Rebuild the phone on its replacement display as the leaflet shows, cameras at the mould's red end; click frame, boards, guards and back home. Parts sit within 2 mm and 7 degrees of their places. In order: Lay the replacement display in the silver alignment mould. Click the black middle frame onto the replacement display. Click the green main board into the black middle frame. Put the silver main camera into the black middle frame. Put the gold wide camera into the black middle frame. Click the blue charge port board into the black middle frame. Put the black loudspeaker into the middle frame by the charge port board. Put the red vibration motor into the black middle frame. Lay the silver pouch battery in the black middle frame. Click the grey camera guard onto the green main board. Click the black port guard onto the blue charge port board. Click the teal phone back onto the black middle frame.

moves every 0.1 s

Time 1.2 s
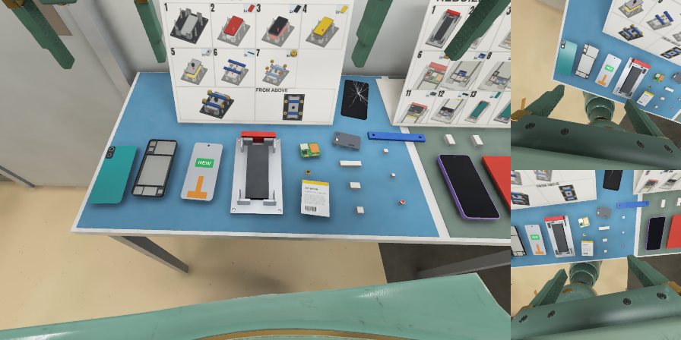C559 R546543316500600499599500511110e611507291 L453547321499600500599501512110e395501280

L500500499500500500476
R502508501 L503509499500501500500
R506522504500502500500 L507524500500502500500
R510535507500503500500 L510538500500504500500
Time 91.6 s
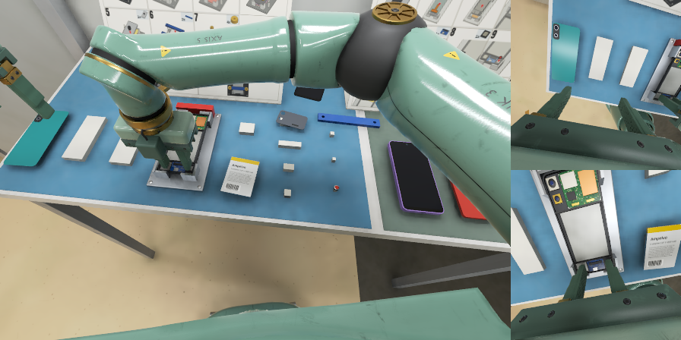C559 R461597310500600499599499490034e534537309 L402571321500600500600500490087e371514255

hold
hold
R501499499500500500466
hold
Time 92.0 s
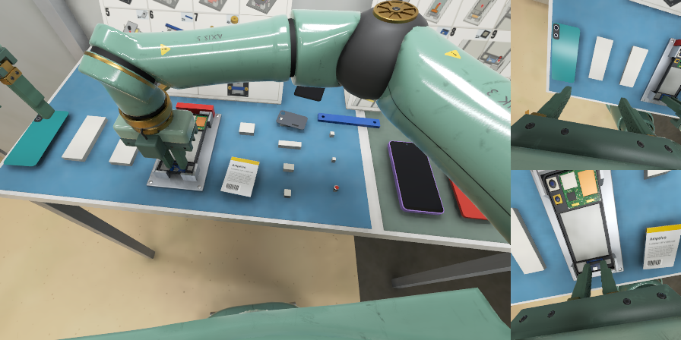C559 R461597310501600499599499490001e534536309 L402571321500600500600500490087e371514255

R500499500
hold
R500500500
R500504499
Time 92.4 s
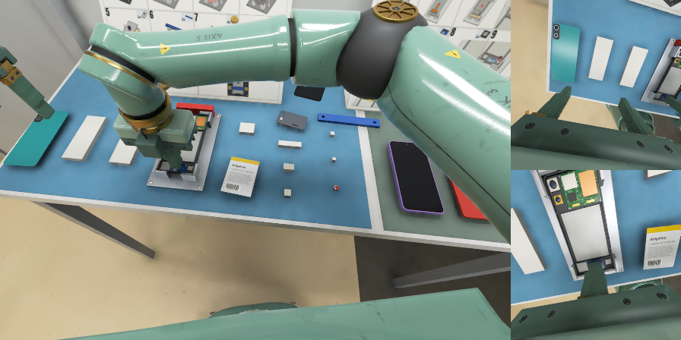C559 R461597310501600499599499490000e534536309 L402571321500600500600500490087e371514255

R501507499
R502505498
R502502497
R502501497
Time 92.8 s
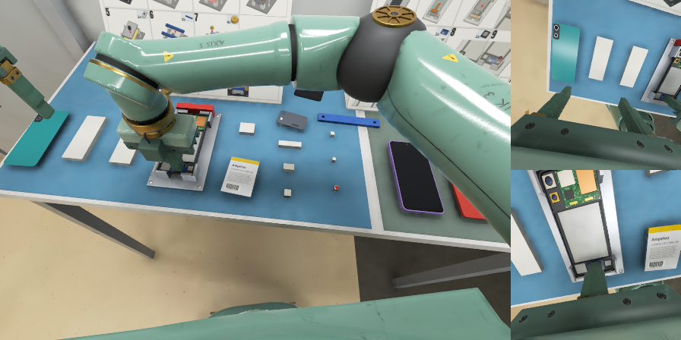C559 R462599310500600499599500490000e534537309 L402571321500600500600500490087e371514255

hold
R499500498
R496500499
R496500502
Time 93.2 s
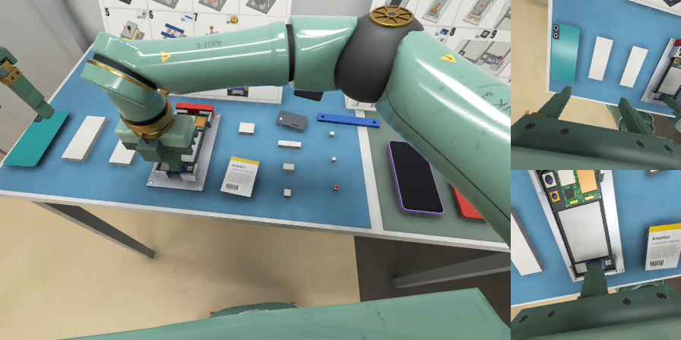C559 R461599310501600499599499490000e533537309 L402571321500600500600500490087e371514255

R499500504
R503500504
R505501502
R503502499
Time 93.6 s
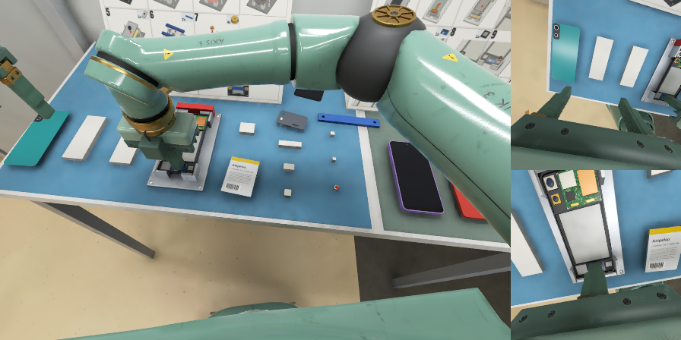C559 R461599311500600499600500490000e534537309 L402571321500600500600500490087e371514255

R500504498
hold
hold
hold
R505488498 L511497494
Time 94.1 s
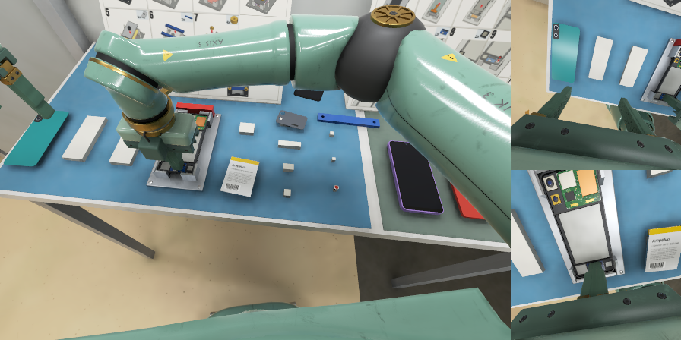C559 R461599311500600499599500490000e534537309 L402571321500600500600500490087e371514255

R512475499 L522494487
R529472500e530486510 L531491482
R544479500e544491511 L535490479
R552483502e552492510 L537491479
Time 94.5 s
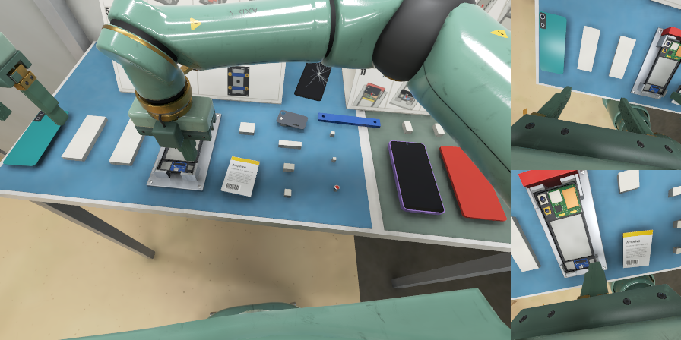C559 R473589311500600500599500490000e545532312 L414568314500600501600500490087e372511255

R552484502 L534492480
R552485500 L526500484
R553484500 L518506489
R553485501 L509506494
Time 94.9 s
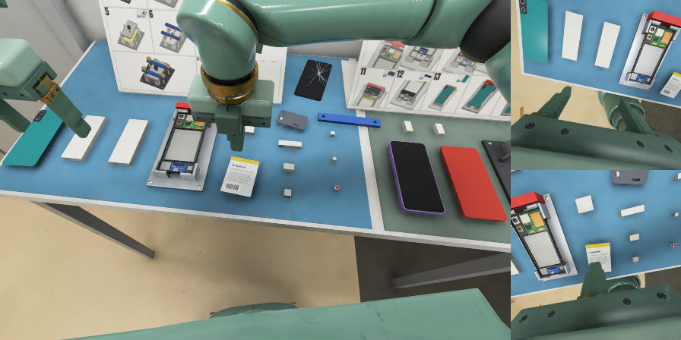C559 R495582311500600500599500490000e568527313 L425567308500600501600501490087e374508256

R553485502
R552485501
R553484501e552492482
R553485501e549494479
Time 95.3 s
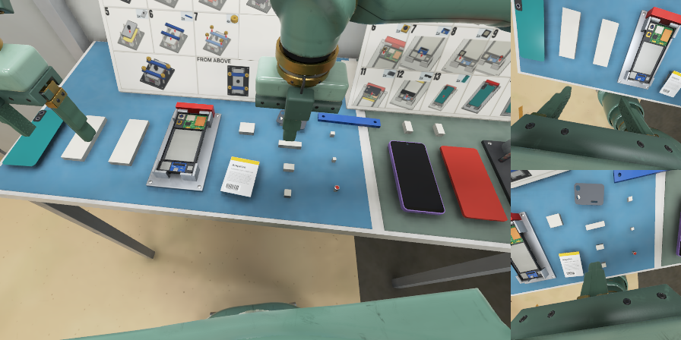C559 R517576312500600500600500490000e590523308 L426568307500600500600500490087e374508256

R553485501
R552485501
R550485502500500500500
R541488501
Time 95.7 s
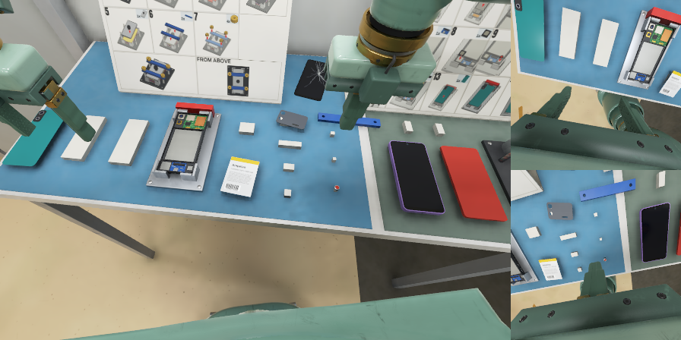C559 R539570313499600500600501490000e610520296 L426567307500600500600500490087e374508256

R530491500
R516495500 L500500500
hold
hold
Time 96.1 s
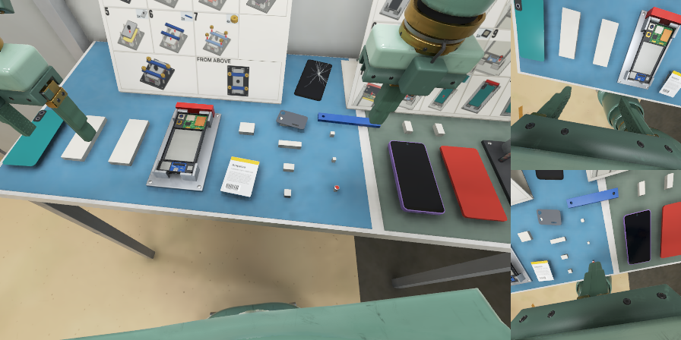C559 R547567314499600500600501490000e616519290 L426567307500600500600500490087e374508257

hold
hold
hold
B499494499
B498484496
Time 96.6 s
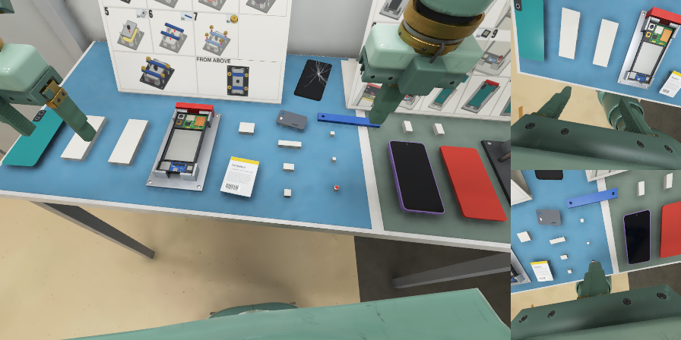C559 R547567314500600500600500490000e616519290 L426568307500600500600500490087e375508257

B497473493
B495463491
R502500500 B494455489
B494450488
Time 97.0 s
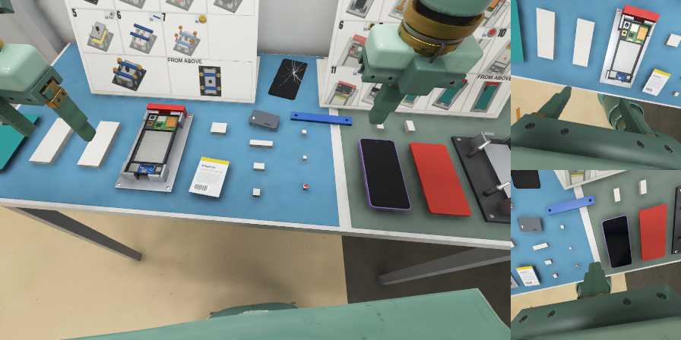C559 R547567314500600500600500490000e616519290 L426568307500600500600500490087e374508257

B493447487
B493447487
B494450488
B494456490
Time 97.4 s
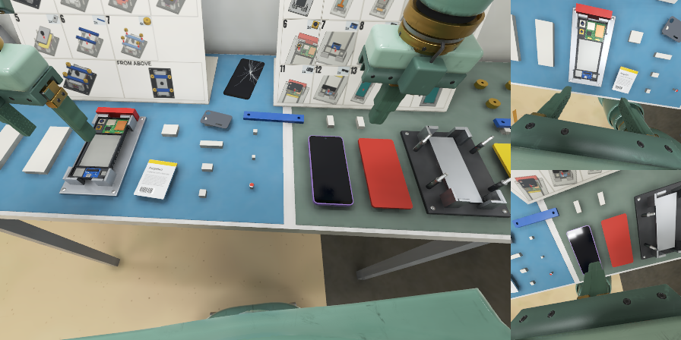C559 R547567314500600500600500490000e615519290 L426567307500600500600500490087e373508257

B495464491
B497474493
B498486496
B499492498
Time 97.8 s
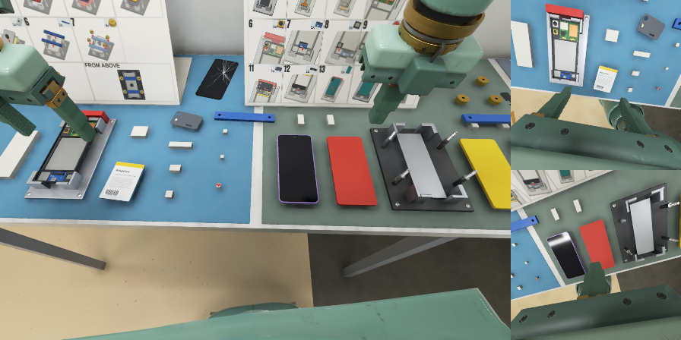C559 R547568314499600500600501490000e615519290 L426567307500600500600500490087e373508256

B500488497
B500478495
B499467492
B498457489
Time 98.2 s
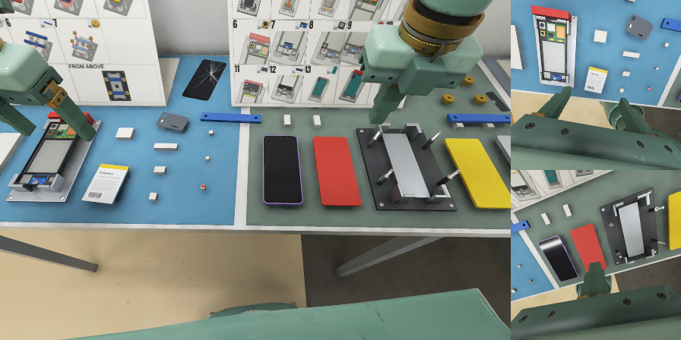C559 R547567314500600500600500490000e616519290 L426568307500600500600500490087e374508256

B498450488
L501499499 B498446487
B497445486
B497447487
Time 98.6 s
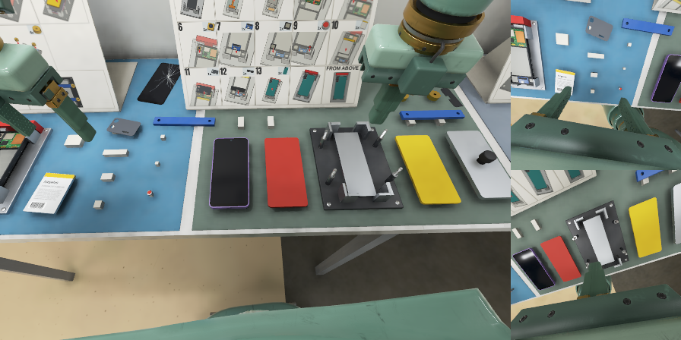C559 R547567314500600500600500490000e615519290 L426568307500600500600500490087e374508256

B498453488
B499460490
B499470493
B499482496
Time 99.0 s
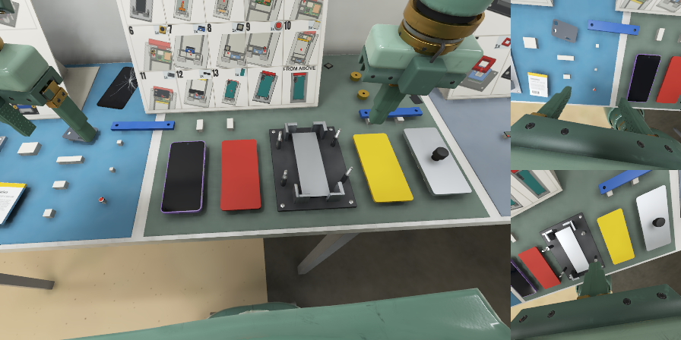C559 R547568314499600500600500490000e615519290 L426567307500600500600500490087e373508256

B500492497
B501490497
B501478495
B501466492
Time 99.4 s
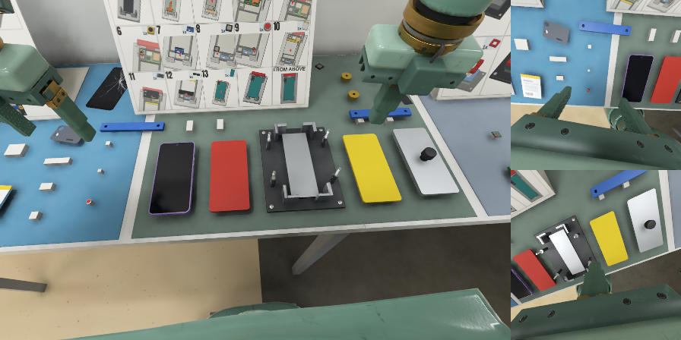C559 R547567314500600500600499490000e617519290 L426568307501600500600499490087e375508257

B502456489
B503448488
B503444487
B502444486
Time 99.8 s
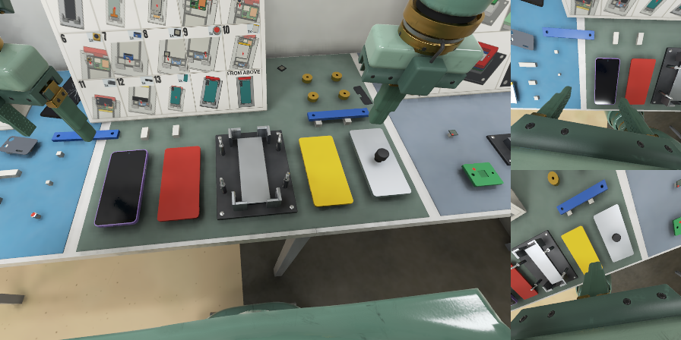C559 R547567314500600500600500490000e616519290 L426568307500600500600500490087e374508256

B502446487
B502452489
B502462491
B502473493
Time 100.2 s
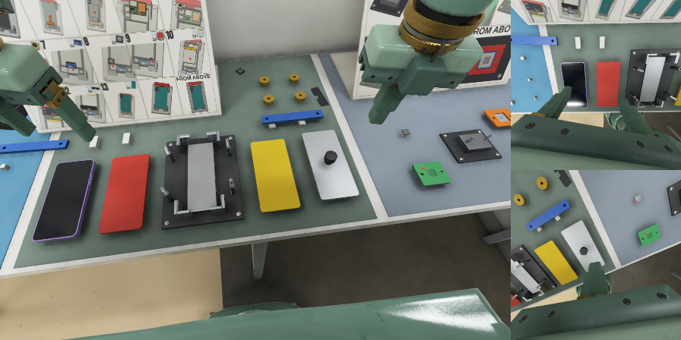C559 R547568314499600500600500490000e615519290 L426567307500600500600500490087e373508256

B501486496
B501491498
B502484496
B504471493
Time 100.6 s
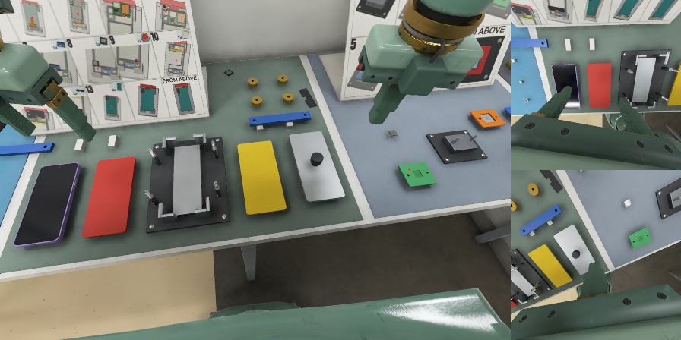C559 R547567314500600500600500490000e617519290 L426568307501600500600500490087e375508257

B505459490
B507449487
B507443486
B507441486
